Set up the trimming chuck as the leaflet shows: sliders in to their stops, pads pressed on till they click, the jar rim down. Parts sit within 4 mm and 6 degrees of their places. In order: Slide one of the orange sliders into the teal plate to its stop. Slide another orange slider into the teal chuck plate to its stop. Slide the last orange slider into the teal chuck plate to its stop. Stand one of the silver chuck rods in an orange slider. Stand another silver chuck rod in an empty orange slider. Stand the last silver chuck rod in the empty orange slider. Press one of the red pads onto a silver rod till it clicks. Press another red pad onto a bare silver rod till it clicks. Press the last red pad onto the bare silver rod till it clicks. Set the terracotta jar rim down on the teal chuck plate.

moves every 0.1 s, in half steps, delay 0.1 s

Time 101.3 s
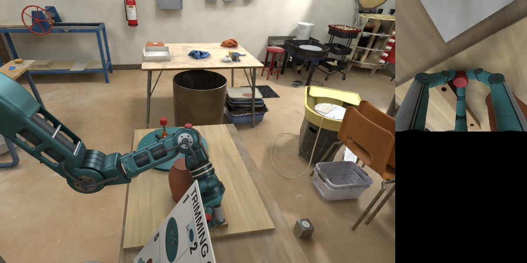C534 R509645357504600495435507576025t500479651i517510651m482511651e433608363

hold
R500486500
R500472500500498500500t500506498
R503462503500492500500
R504454507500482500500
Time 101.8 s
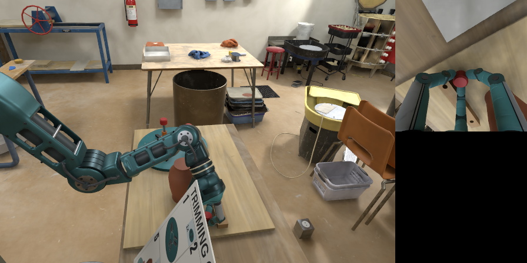C534 R509641357505600495434507575025t500479651i517510651m482511651e434607363

R511444525500470500500
R521438545501462501500
R530440567501462501500
R533448586501466499500
R525456598501470499500
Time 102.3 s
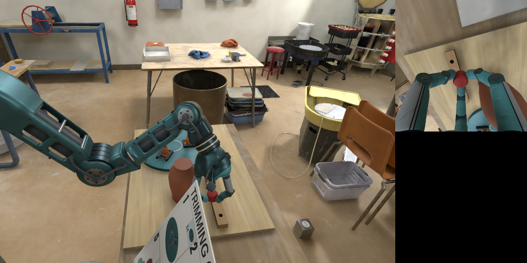C534 R515625369506600497415506552025t500479651i517510651m482511651e442602369

R512460601501472499500
R488464598504472499500
R462468593504472499500
R437474583503476500500
R418480570501480501500m508495496
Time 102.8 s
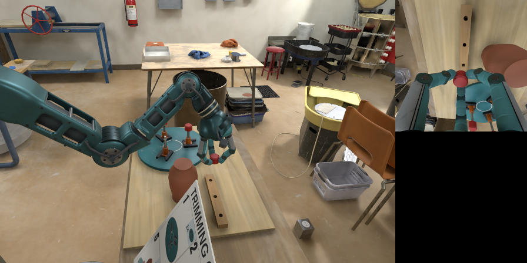C534 R512615395507600500404507527025t500479651i517510651m482511651e441599380

R407486558501482501500t500508497i492495497m510494496
R402492549500484503500t500509497i490494496m511493495
R399494546501486504500t500509496m512493494
R402494549501486504500i490494495
R413498558499484501500
